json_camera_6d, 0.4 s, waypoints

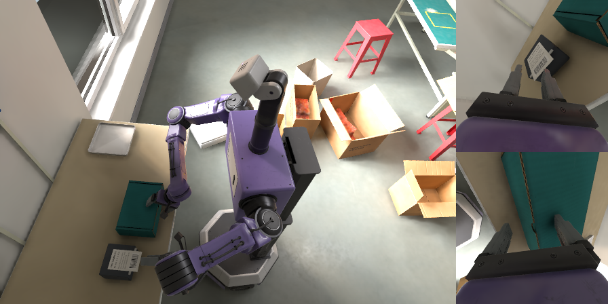R -306 240 1260, -56 44 70, -82 -36 -44, 88. L -306 411 1082, -98 8 18, 20 20 96, 41. Base. Camera 2061, 7 -56 -82
{"right": {"position": [-0.306, 0.240, 1.260], "rotation": [-0.057, 0.822, -0.567, -0.824, -0.360, -0.438], "gripper": 0.088}, "left": {"position": [-0.306, 0.411, 1.082], "rotation": [-0.040, -0.976, 0.214, 0.197, 0.202, 0.959], "gripper": 0.041}, "base": [0.000, 0.000, 0.000]}

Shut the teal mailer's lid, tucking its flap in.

{"right": {"position": [-0.307, 0.242, 1.262], "rotation": [-0.055, 0.822, -0.567, -0.826, -0.356, -0.436], "gripper": 0.088}, "left": {"position": [-0.314, 0.423, 1.100], "rotation": [0.052, -0.871, 0.489, 0.073, 0.492, 0.868], "gripper": 0.032}, "base": [0.000, 0.000, 0.001]}
